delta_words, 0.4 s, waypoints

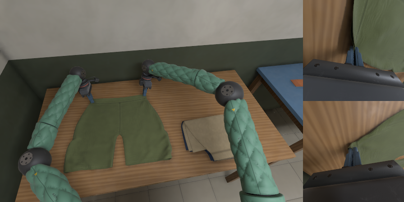R -21 874 731, -12 95 -28, 25 -24 -94, 2. L -368 876 665, 21 95 -22, 15 -26 -96, 3. Base. Camera 913, 3 79 61, 100 -3 0

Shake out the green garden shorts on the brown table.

R left 4 down 11 away 28 tipaway 0 close 2 L left 5 down 10 away 28 tipaway 0 close 3 B500500500
